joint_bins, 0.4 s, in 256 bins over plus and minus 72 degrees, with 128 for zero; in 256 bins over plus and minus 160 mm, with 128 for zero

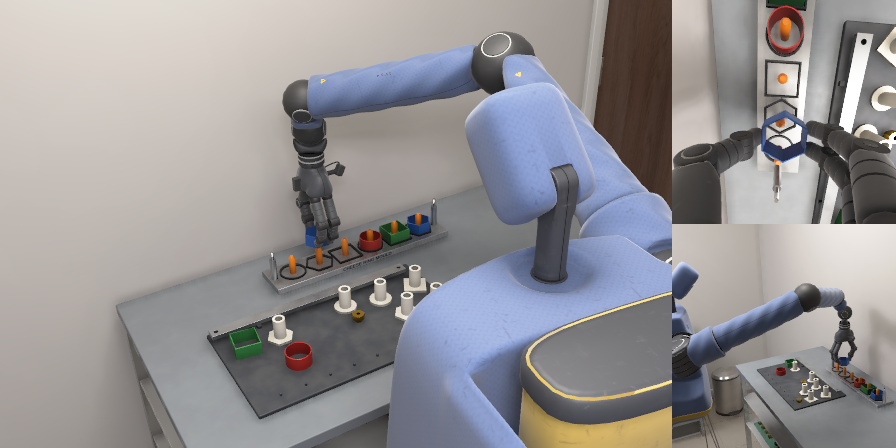R joints 113 8 -121 72 -71 31 -34, 908 16 913, -2 1 -100, -99 -13 2, 51, tips 0 -37 176, 15 36 178, -15 37 178. Torso joints 561. Base. Camera -563 487 1822, 82 -29 -50, -36 -93 -6

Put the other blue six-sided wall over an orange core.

127 128 127 127 129 127 128 61 128 128 128 128 128 128 128 128 128 128 128 128 128
